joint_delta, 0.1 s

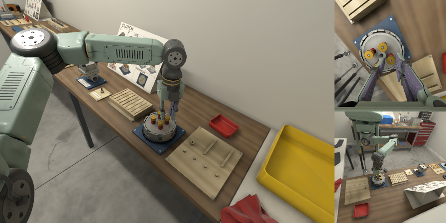R joints -64 108 87 101 72 89 -107, 714 96 110, 0 0 -100, 93 -36 0, 27. Torso joints 620. Base. Camera 378 -246 547, 52 54 -66, 76 -64 8

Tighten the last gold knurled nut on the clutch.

R501497505506509494502500 B500500500
